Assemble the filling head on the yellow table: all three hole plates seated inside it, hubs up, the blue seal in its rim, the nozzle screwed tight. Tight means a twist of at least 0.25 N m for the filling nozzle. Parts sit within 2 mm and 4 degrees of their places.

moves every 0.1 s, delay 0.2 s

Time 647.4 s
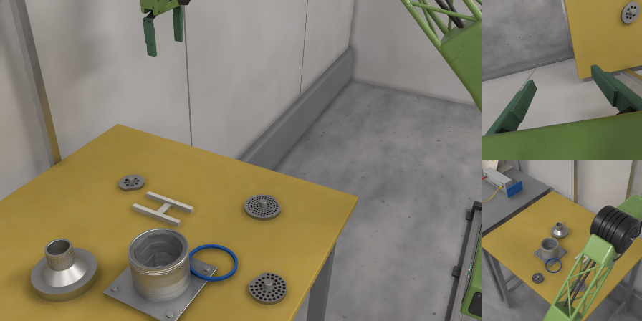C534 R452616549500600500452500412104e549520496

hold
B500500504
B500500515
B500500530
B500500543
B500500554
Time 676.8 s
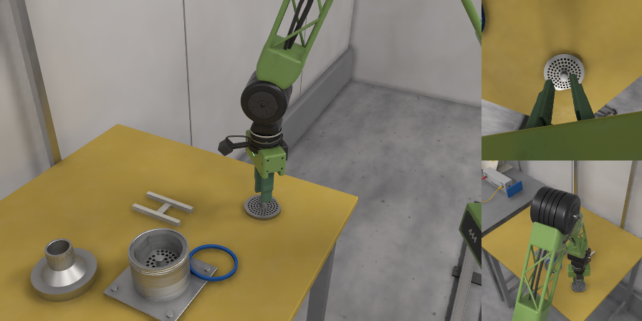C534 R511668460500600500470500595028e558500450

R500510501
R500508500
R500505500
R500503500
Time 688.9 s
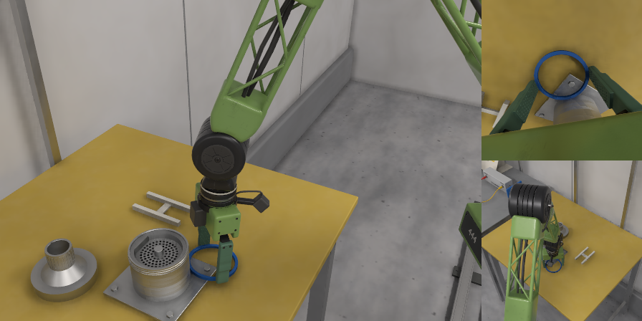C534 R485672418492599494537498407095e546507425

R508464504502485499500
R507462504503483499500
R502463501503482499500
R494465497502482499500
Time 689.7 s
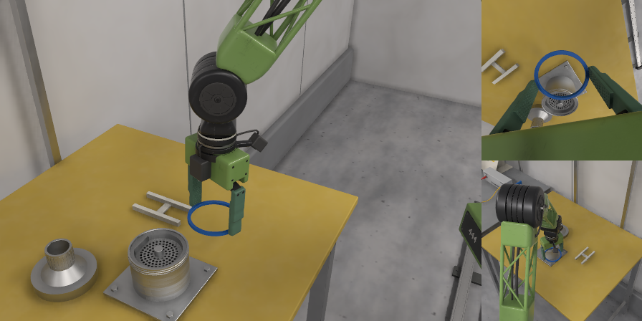C534 R485644419496600497571501430095e564495425

R466505483501483499500
R468508484501484499500
R475510487501486499500
R485513492501490500500
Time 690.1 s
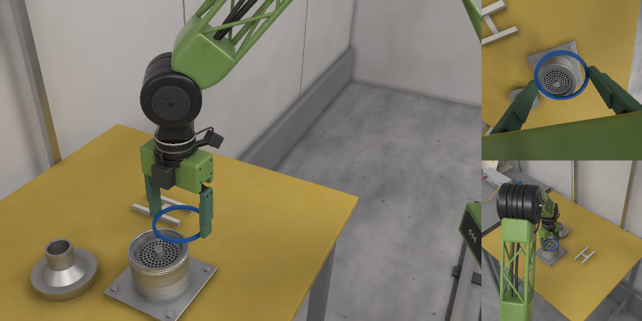C534 R472643412499600498586500449095e555501420

R493512496500494500500
R497509499500496500500
R499506500
R500504500
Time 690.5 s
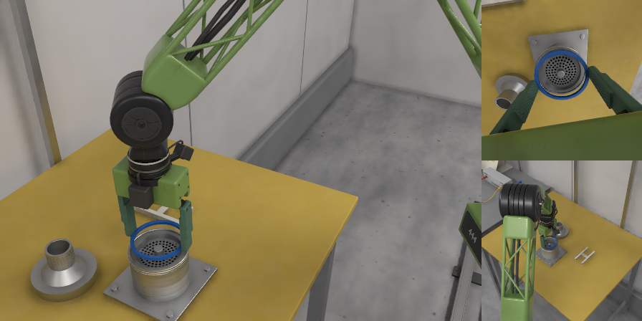C534 R463648407500600500594500467095e547507417

R500503500
hold
hold
hold
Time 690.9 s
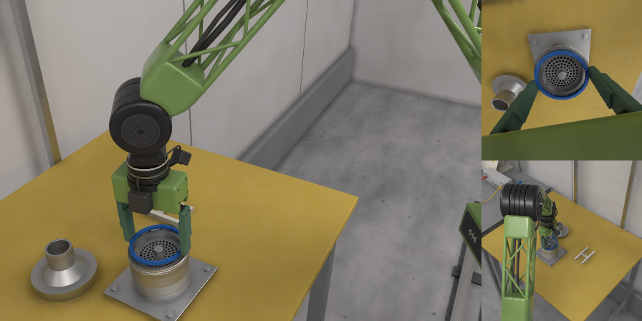C534 R462651407500600500595500468095e546508417

hold
R500502501
R500503501
R500504501
R500503500
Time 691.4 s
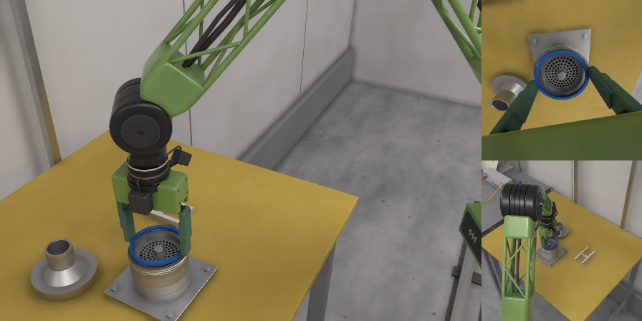C534 R463651407500600500595500468095e546508417

R500503500
R500502500
R500501500
hold
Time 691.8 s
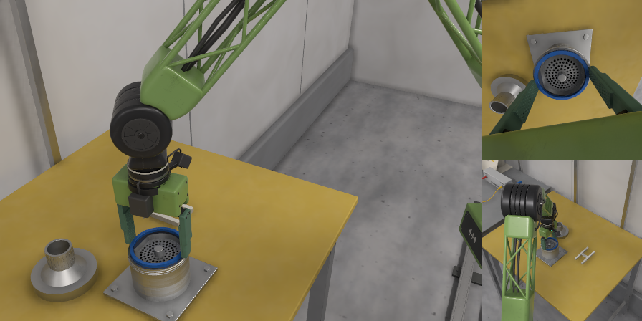C534 R463652408500600500595500468095e545509417

hold
R500500500500500500514
R500499500500500500507
hold
hold
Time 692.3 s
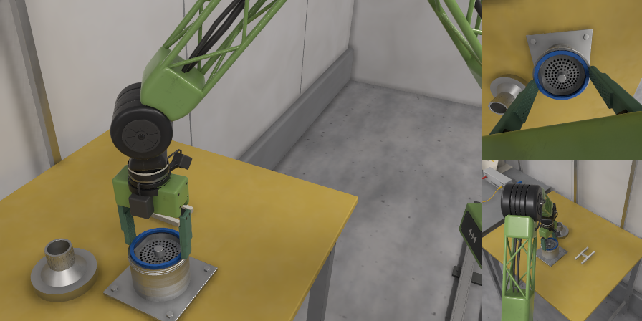C534 R463653408500600500595500468095e545509417

hold
hold
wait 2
R499493500500498500500
R497485500500495500460
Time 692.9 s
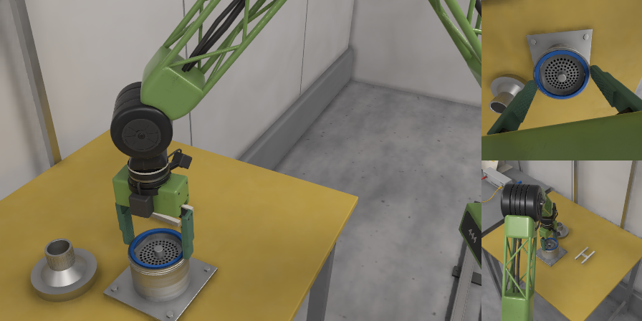C534 R463652408500600500595500468102e545509417

R489481501500490500460
R479482501500484500461
R472488502500482500500
R469493502500482500500
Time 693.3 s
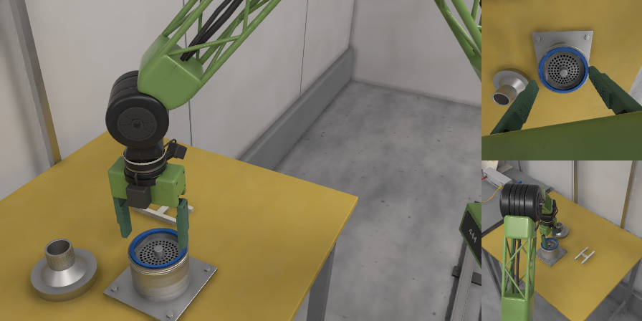C534 R462648408500600500596500474094e546507418

R467499502500482500500
R467500502500482500500
R467502502500482500500
R467503502500482501500
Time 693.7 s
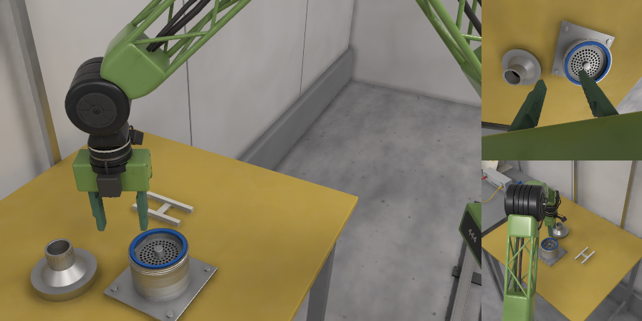C534 R447643409500600500600500504060e540512418

R467504502500482501500
R468505502500482500500
R468508502500482500500
R470510502500483501500
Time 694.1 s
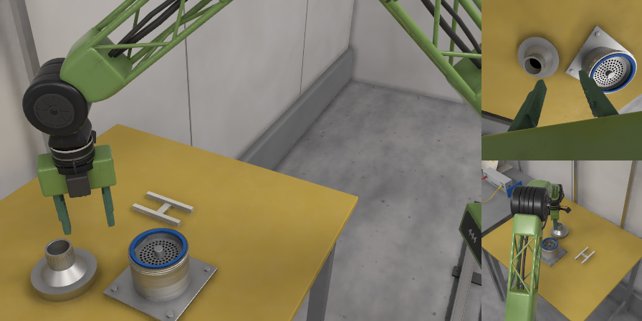C534 R432644410500600500595500532060e531521418

R477511502500486501500
R485513501500489500500
R494511500500493500500
R498508500500497501500
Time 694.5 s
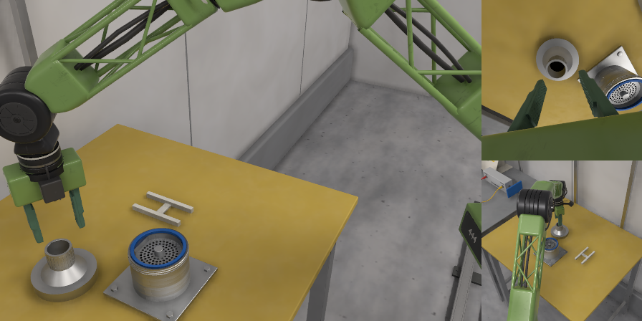C534 R421648410500600500585499553060e521531419

R500505500
R500504500
hold
hold
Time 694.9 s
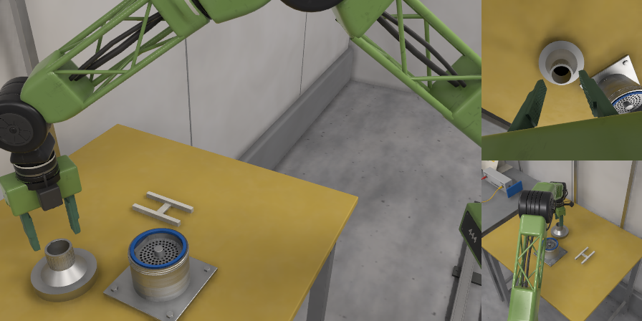C534 R418652411500600500580500561060e519534419

hold
hold
R500506500
R499513500
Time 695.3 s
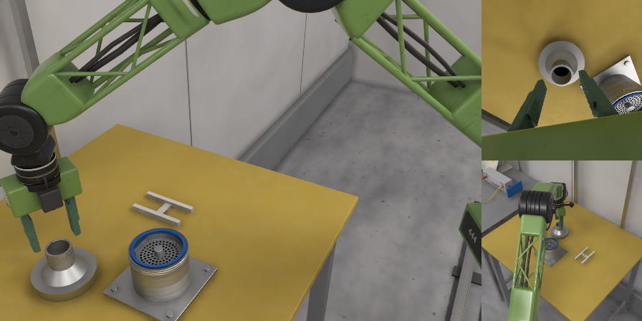C534 R418653410500600500580500560060e519534419

R499518500499499500500
R500518500
R500514500500500500500
R500510500
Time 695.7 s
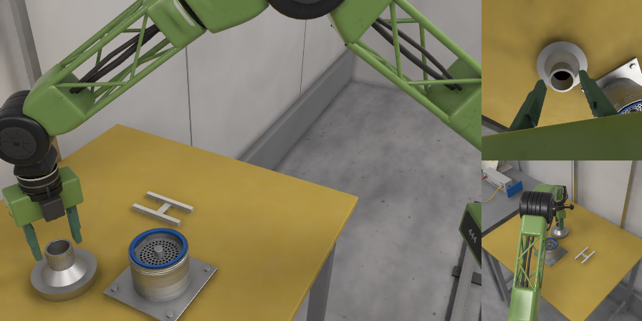C534 R418659411500600500579500561060e517536419

R500506500
R500504500
hold
hold
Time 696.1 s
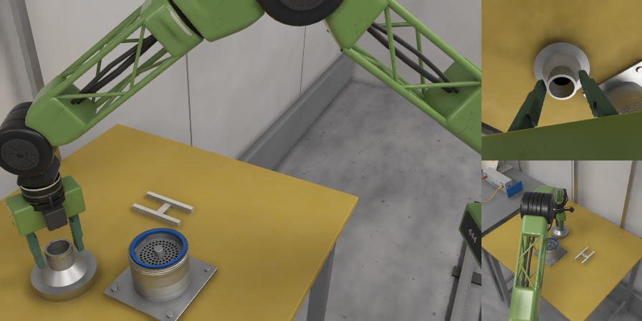C534 R418663411500600500579500561060e516538419

hold
R500500500500500500460
R500500500500500500460
R500500500500500500460
R500500500500500500460
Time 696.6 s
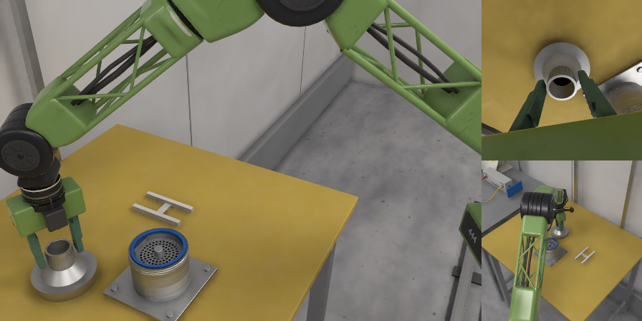C534 R418663410500600500579500561053e516539419

R500500500500500500490
R500500500500500500490
R500496500500500500490
R500490500500499500500
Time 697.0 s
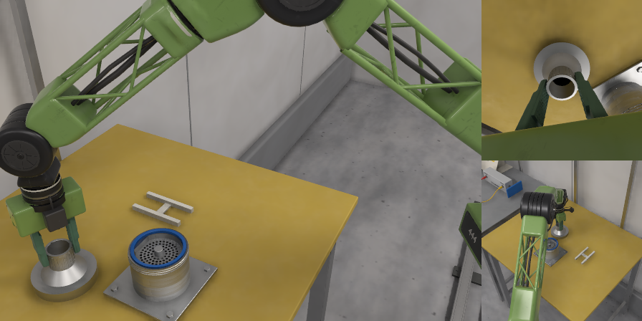C534 R418663410500600500579500561046e516539419

R501478500500496500500
R502465500500491500500
R507455500500487500500
R513453499500485500500
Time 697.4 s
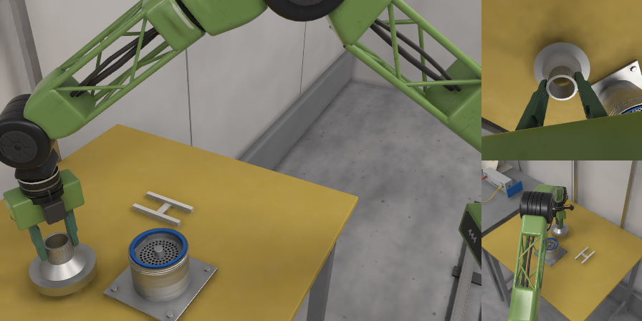C534 R418657410500600500576500565046e517537419

R522455498500484500500
R532462498500483500500
R540471498500483500500
R545481498500484500500
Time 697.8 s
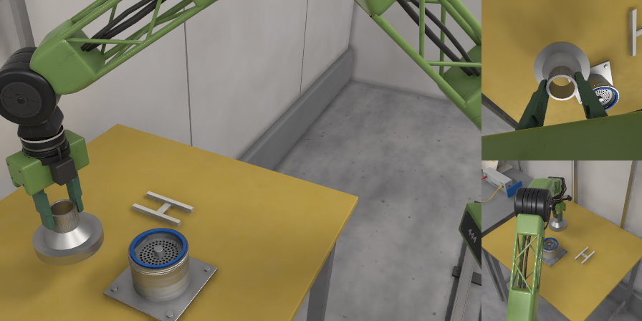C534 R426638410500600500559500581046e527525419

R548490497500484500500
R550495497500483500500
R546499497500485499500
R539503497500487499500
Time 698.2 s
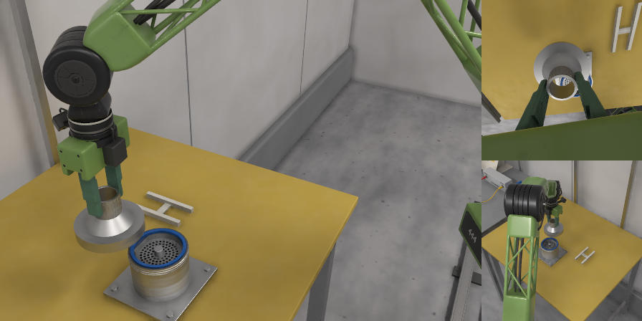C534 R446632409499600500536500593046e543510419

R528506498500490499500
R518507499500493500500
R509508500500495500500
R503507500
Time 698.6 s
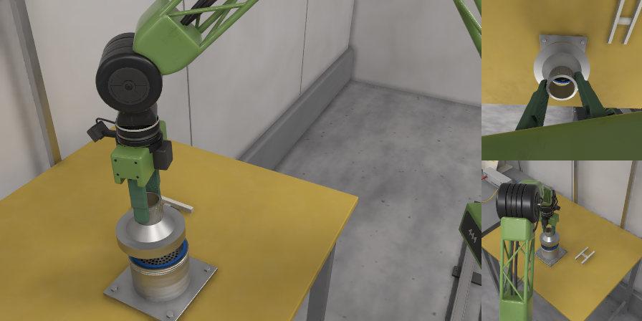C534 R460634408500600500519500598046e553502418

R500504500
R500502500
R500500500
hold
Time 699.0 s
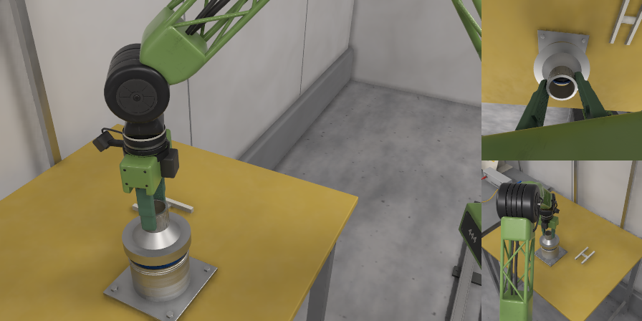C534 R463638408500600500515500599046e553503418

R500498500
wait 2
R500501500
R500504500
R500505500
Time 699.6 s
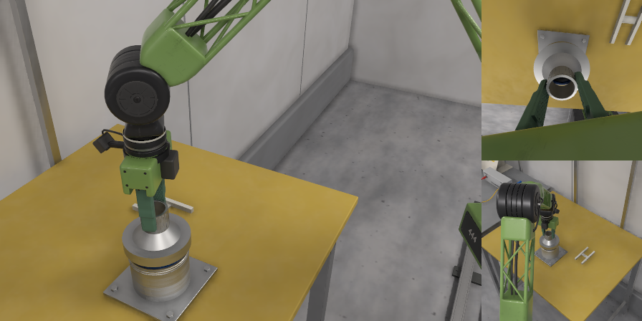C534 R462638408500600500515500599046e552503418

R501504500
R501503500
R500502500
hold
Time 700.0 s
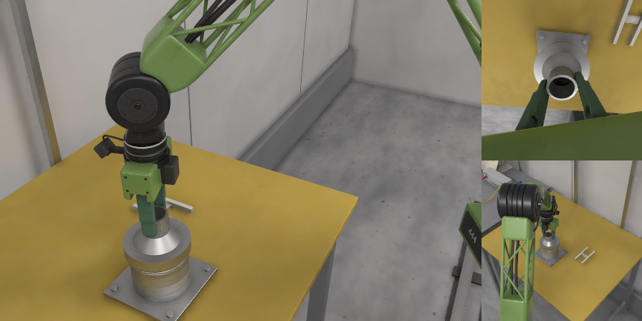C534 R462641408500600500515500599046e551504418

hold
R500499500500511500500
R500500500500523500500
R500500500500531500500
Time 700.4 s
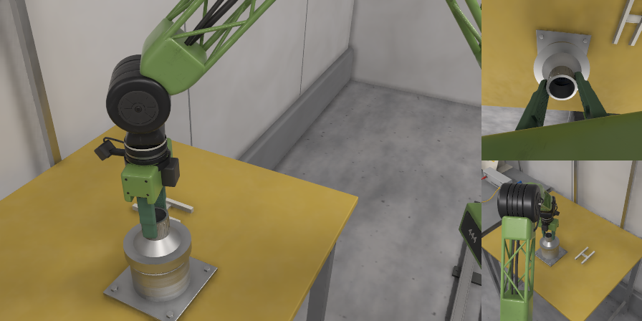C534 R462642408500600500517500598046e550504418

R500500500500536500500
R500500500500538500500
R500500500500538500500
R500500500500539500500
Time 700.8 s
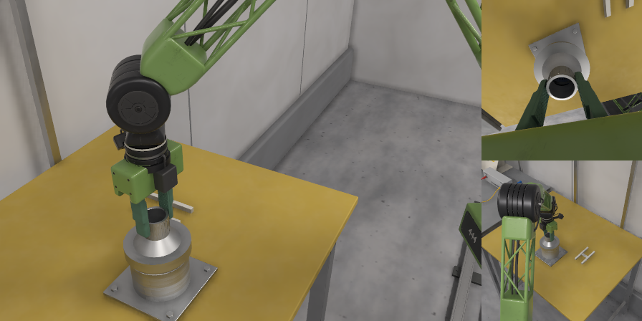C534 R462642408500600500563500578046e550504418

R500499500500539500500
R500499500500538500500
R500499500500538500500
R500499500500539500500
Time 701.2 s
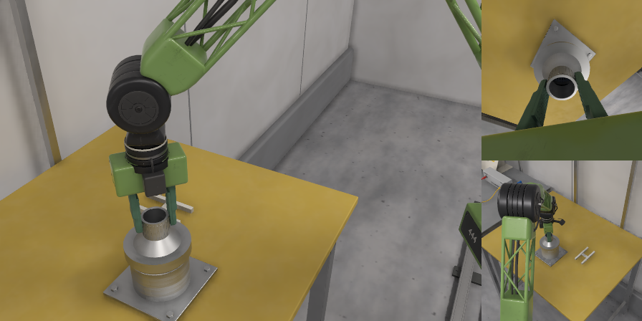C534 R463642408500600500596500528046e550504418

R500499500500539500500
R500499500500538500500
R500499500500538500500
R500499500500539500500
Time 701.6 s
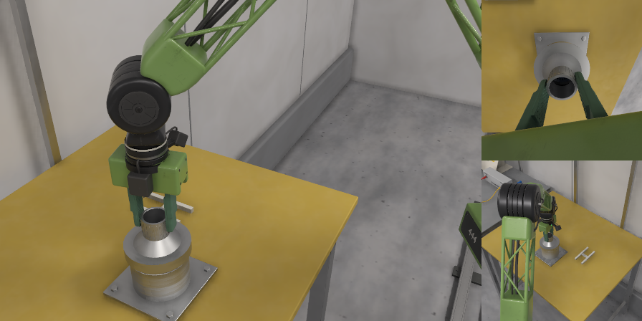C534 R463642408500600500595500469046e550504418

R500499500500539500500
R500499500500539500500
R500499500500538500500
R500499500500538500500
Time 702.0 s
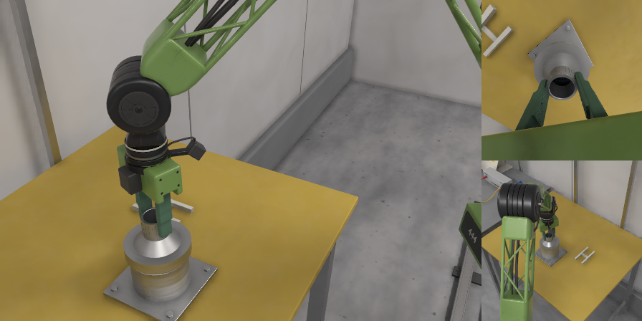C534 R463642408500600500560500420046e550504418

R500499500500539500500
R500499500500539500500
R500499500500538500500
R500499500500538500500
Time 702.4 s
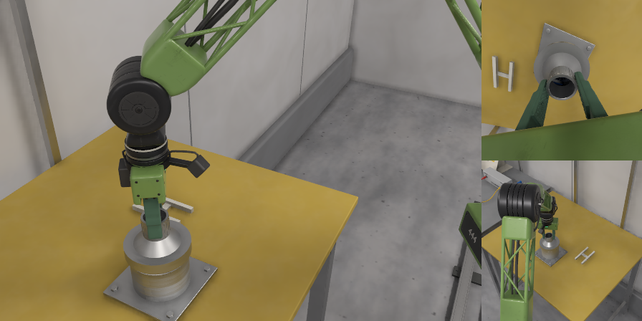C534 R463642408500600500504500400046e550504418

R500499500500539500500
R500499500500539500500
R500499500500538500500
R500499500500538500500
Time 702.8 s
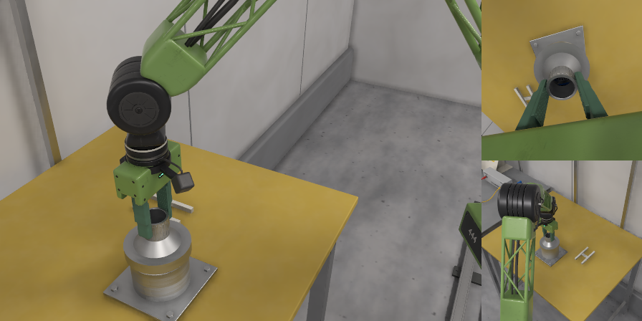C534 R463643407500600500447500415046e550504418

R500499500500539500500
R500499501500539500500
R500499501500538500500
R500499500500538500500
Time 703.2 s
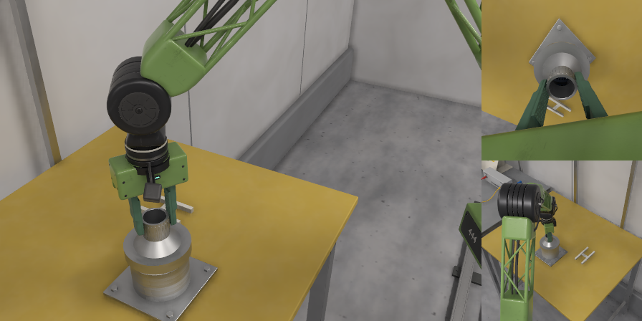C534 R463643407500600500408500461046e550504418

R500499500500539500500
R500499500500539500500
R500499501500539499500
R500499501500539499500
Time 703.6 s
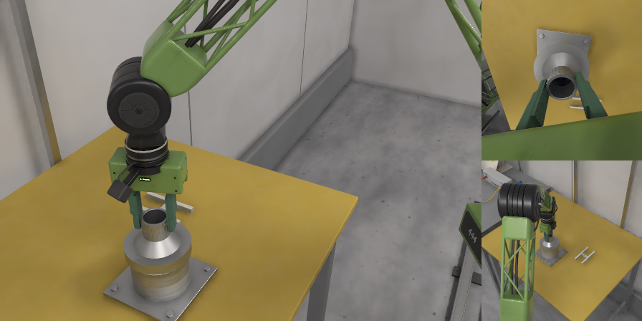C534 R463643407500600500402500520046e550504418

R500499500500538499500
R500499500500537499500
R500499500500533499500
R500499501500528500500
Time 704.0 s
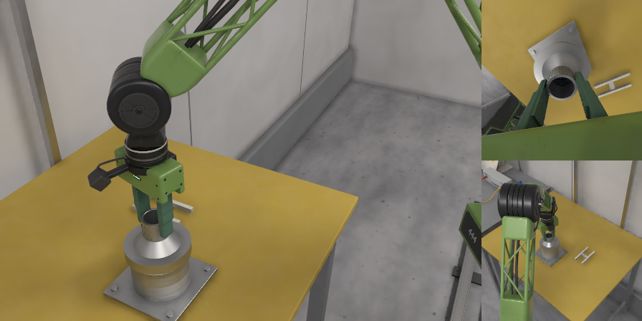C534 R462643407500600500430500572046e550504418

R500499500500519500500
R500499500500510500500
R500499500500504500500
hold
